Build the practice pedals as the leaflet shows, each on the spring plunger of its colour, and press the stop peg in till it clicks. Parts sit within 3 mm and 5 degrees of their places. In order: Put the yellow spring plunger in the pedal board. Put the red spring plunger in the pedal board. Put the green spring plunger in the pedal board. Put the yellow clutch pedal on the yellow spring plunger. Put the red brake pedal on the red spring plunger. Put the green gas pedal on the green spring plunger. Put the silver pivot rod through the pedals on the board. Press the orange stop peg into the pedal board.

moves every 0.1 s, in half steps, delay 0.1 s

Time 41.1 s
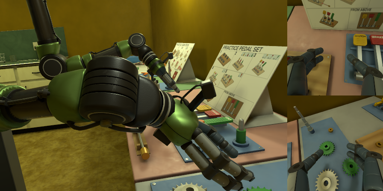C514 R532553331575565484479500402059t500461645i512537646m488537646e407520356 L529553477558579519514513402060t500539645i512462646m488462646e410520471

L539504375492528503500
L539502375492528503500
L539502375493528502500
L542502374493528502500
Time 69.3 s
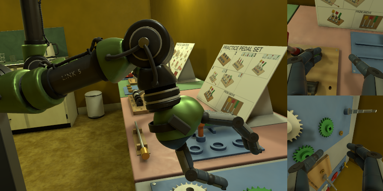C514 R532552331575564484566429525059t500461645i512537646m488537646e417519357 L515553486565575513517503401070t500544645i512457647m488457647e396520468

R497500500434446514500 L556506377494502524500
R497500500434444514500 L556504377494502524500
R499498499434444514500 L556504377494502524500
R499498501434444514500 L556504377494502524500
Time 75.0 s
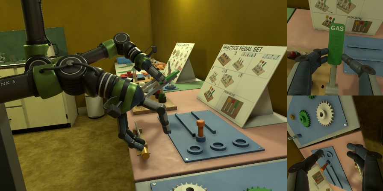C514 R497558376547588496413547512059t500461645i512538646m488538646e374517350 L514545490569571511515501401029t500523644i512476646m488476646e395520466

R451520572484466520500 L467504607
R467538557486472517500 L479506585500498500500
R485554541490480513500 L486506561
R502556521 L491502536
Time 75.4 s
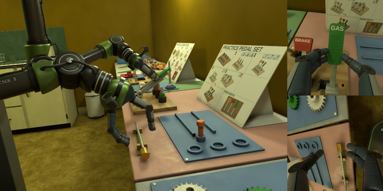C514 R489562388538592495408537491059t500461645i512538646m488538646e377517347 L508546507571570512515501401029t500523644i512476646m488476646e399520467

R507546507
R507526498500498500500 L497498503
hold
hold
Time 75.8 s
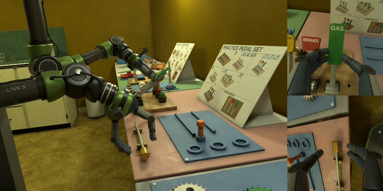C514 R491570390536593494407535487059t500461645i512538646m488538646e379518348 L508546511571570512516501401029t500523644i512476646m488476646e399520468

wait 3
R499500499
hold
L497498497
hold
hold
R507522496t500508500i500492500m500492500 L497502497501500501500
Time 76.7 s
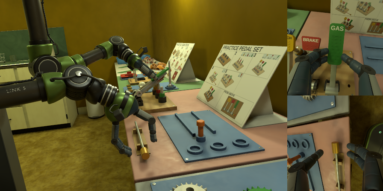C514 R491570390536593495407535487059t500461645i512538646m488538646e379518348 L508546510570570512516501401029t500523644i512476646m488476646e399520467

R514542494t500512500i500488500m500488500 L497506497503502503500
R513540495t500512500i500488500m500488500 L497512497
R507522498t500512500i500488500m500488500 L499516499
Rt500512500i500488500m500488500 L499524499501500501500
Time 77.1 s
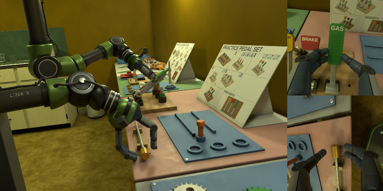C514 R493576389536593495407535487038t500472646i512527647m488527647e381518350 L508548510570571513515503401029t500523644i512476646m488476646e399520468

Rt500512500i500488500m500488500 L497532497
Rt500503499i500498499m500498499 L497536497500500503500
Rt500511496i500492497m500492497 L499536499
R499498499t500520491i500485494m500485494 L499524499
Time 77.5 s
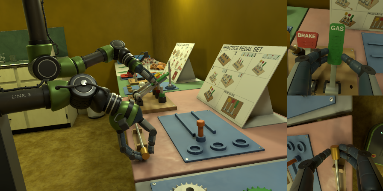C514 R493576389536593495407535487020t500481646i512518647m488518647e381518350 L508554510569571513515503401029t500523644i512476646m488476646e399520467

Rt500525487i500480492m500480492
Ri500480492m500480492
Rt500523488i500479492m500479492
Rt500522489
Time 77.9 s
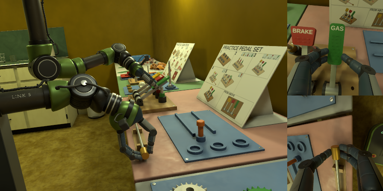C514 R493576389536593495407535487015t500485644i512517646m488517646e381518350 L508556510569572513515503401029t500523644i512476646m488476646e399520467

R497494500 L497500500t500482494i500517495m500517494
R499478501i500479491m500479491 L497498500t500494499i500506499m500506499
R499460507 L497494500t500501500i500499500m500499500
R504448531503500500500 L496488499t500502500i500498500m500498500
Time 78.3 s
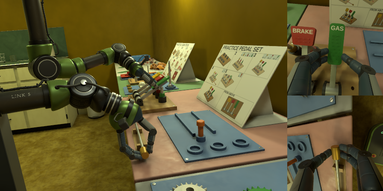C514 R493575389536593495407535487015t500485644i512517646m488517646e381518350 L508556510569572513515503401031t500524645i512476646m488476647e399520467

R509448561504500501500 L496480499t500503500i500497500m500497500
R515462589507500501500 L493468499t500503500i500496500m500496500
R520482604507500501500 L489460500t500512500i500488500m500488500
R523498613509498503500 L475444512501494499500t500517501i500484500m500484500
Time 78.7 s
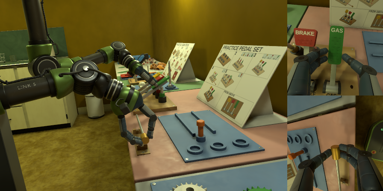C514 R495567400536593497407535488015t500485644i512517646m488517646e388520352 L507552510569572513515503401038t500527645i512472647m488472647e399520467

R523504613509498503500 L458436529500488497500
R517506604507498501500 L436446558500480497500
R508506596506500500500 L420464581500474494500t500504500
R502508585 L410480597500470494500
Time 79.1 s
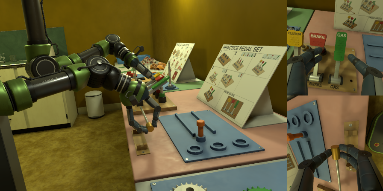C514 R499568419535594500407535488015t500485644i512517646m488517646e399521360 L500543516568571518523503403067t500543646i512458647m488458647e397520464

R496510576 L408488600500468494500
R493510562503500500500 L409488601501466496500
R491508547 L409490598501466496500
R494502527 L416488591501470496500
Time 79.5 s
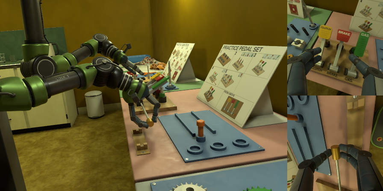C514 R498570432535594501407535489015t500485644i512517646m488517646e404520366 L484541534566569530540501409069t500544646i512458646m488457647e397520460

L424490580501474496500
R497498503 L442492564500478497500
L457494545501484499500
R499498499503500500500 L477496525500490500500
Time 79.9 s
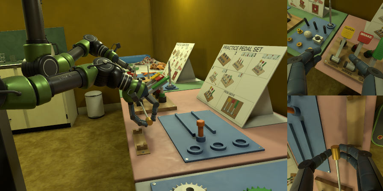C514 R498571434535594501407535489015t500485644i512517646m488517646e405520367 L472539547563567540553500415069t500544646i512458646m488457647e399520461

Rt500521490m500478490
L496498502
hold
hold
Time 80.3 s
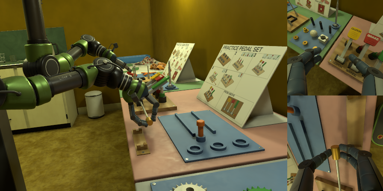C514 R498571434535594502407535489015t500485644i512517646m488517646e405520366 L470539550561567541556500417069t500544646i512458646m488457647e400520461

R496498507501498501500
R493500516
R494500524503498500500
R494500527
R494498530
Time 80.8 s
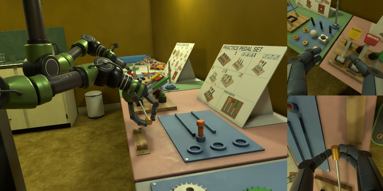C514 R497571437535594503407535488015t500485644i512517646m488517646e406520368 L470539550561567542556500417069t500544646i512458646m488457647e400520461

R491496536
R490496551
R488498568
R487496587
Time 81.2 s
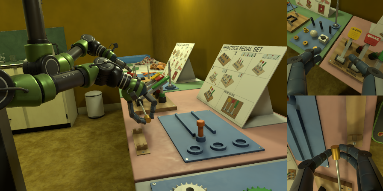C514 R496571444535594503407535488015t500485644i512517646m488517646e409519373 L470539550561567542556500417069t500544646i512458646m488457647e400520461

R485498591
R484496592
R484498592
R482496594
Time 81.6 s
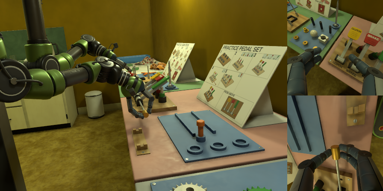C514 R494571460535594503407535488015t500485644i512517646m488517646e414516384 L470539550561567542556500417069t500544646i512458646m488457647e400520461

R484496592
R484496592
R484496592
R484496590m500477489
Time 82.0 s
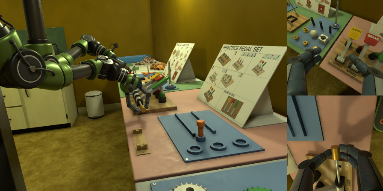C514 R492571476535594503407535488015t500485644i512517646m488517646e418510398 L470539550561567542556500417069t500544646i512458646m488457647e399520461

R485496585
R486496572
R489496558
R491496544
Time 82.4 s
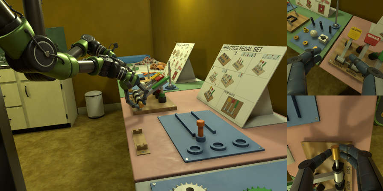C514 R489571491535594503407535488015t500485644i512517646m488517646e421502411 L470539550561567542556500417069t500544646i512458646m488457647e399520461

R494496533
R495496520
hold
hold
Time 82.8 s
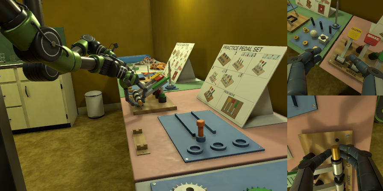C514 R489571496535594503407535488015t500485644i512517646m488517646e422498416 L470539550561567542556500417069t500544646i512458646m488457647e399520461

hold
R496496499500500500500t500516493i500484494m500482492
R496492499t500505498i500494498m500494498
R493484499t500499500i500501500m500501500
R489474497t500498500i500502500m500502500
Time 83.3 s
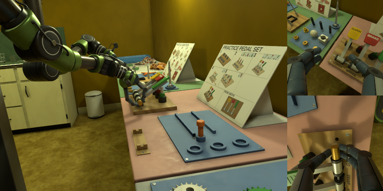C514 R489571496535594502407535488017t500483644i512517646m488517646e422498416 L470539550561567542556500417069t500544646i512458646m488457647e399520461

R484454493t500498500i500503500m500504500
R485444483501500501500t500496500i500505500m500504500
R507444455500504506500t500487501i500513501m500512500
R535454420499508510500t500482501i500516501m500516500
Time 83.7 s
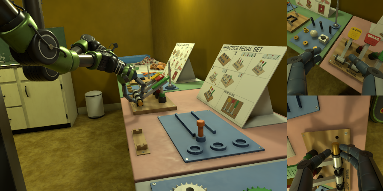C514 R486563495535594503407535488024t500480644i512521646m488521646e419503411 L470539550561567542556500417069t500544646i512458646m488457647e399520461

R558468392499512513500
R569476381498512514500i500508500
R571482379498512514500t500496500i500504500
R572482381498514514500
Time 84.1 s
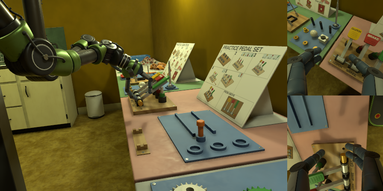C514 R496558478527596501404527494054t500464645i512535647m488536646e422509399 L470539550561567542556500417069t500544646i512458646m488457647e399520461

R572482381498514514500
R572482381498514514500
R572482381498512514500
R572482381496512513500
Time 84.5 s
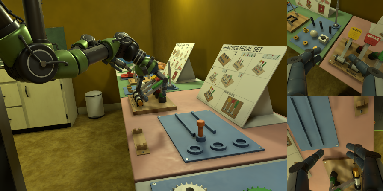C514 R509555457519598497402519502056t500463645i512536647m488536646e427511392 L470539550561567541556500417069t500544646i512458646m488457647e399520461

R572482381497512511500
R572482381499514513500
R572482381498514514500
R572480381498514514500
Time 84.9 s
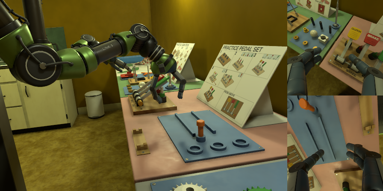C514 R521552437510599496401511509056t500463645i512536647m488536646e433510386 L470539550561567542556500417069t500544646i512458646m488457647e400520461

R572484381498512514500
R569490384499512513500
R557510400499510510500
R542532421499508507500
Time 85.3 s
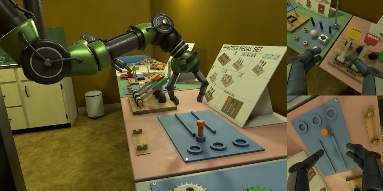C514 R534550417501600494401502516056t500463645i512536647m488536646e441508382 L470539550561567542556500417069t500544646i512458646m488457647e400520461

R523544453
R509544476499502501500
R500530492
hold
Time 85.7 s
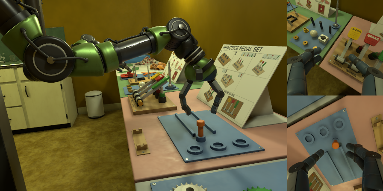C514 R538557409498600494402499519056t500463645i512536647m488536646e443507380 L470539550561567542556500417069t500544646i512458646m488457647e400520461

hold
hold
hold
R497522497t500508500i500491500m500492500
R497544497t500512500i500488500m500488500
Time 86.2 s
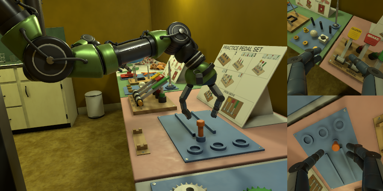C514 R538559409498600493402500519056t500463645i512536647m488536646e443507380 L470539550561567542556500417069t500544646i512458646m488457647e400520461

R497542494t500512500i500488500m500488500
R498522496500500497500t500512500i500487500m500488500
Rt500512500i500487500m500488500
Rt500511500i500488500m500488500
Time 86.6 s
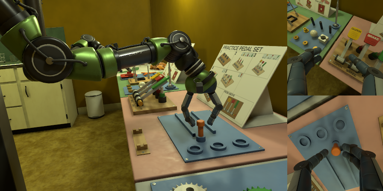C514 R538565408499600493402500519028t500477645i512522647m488523647e442508380 L470539550561567542556500417069t500544646i512458646m488457647e400520461

R497498500500500500500t500503499i500497499m500497499
Rt500510496i500491496m500492497
Rt500518491i500485493m500487494
Rt500522489i500482492m500484493
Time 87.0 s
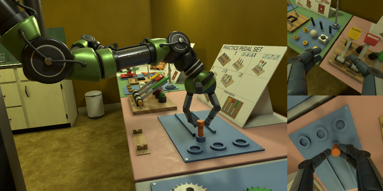C514 R538565409499600493402500519016t500483645i512516646m488516646e442508380 L470539550561567542556500417069t500544646i512458646m488457647e400520461

Ri500481492m500484493
R499494499t500521490i500480492m500483493
R499482499t500521490i500480491
R497466500i500479491m500482493
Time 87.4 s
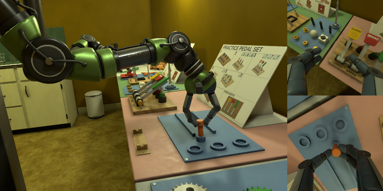C514 R538564409499600493402500519013t500485643i512516646m488516645e442508380 L470539550561567542556500417069t500544646i512458646m488457647e400520461

R490448513t500522489
R478442532500496500500
R462454563501488501500m500482492
R447474588500480503500
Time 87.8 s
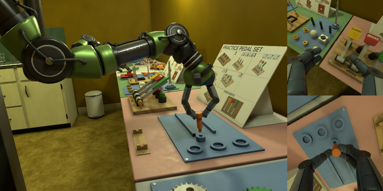C514 R536556412499600493402500518013t500485643i512516646m488515646e441508381 L470539550561567542556500417069t500544646i512458646m488457647e400520461

R438492606499474504500
R435500612499472504500
R433502613500470506500
R433502613502470504500
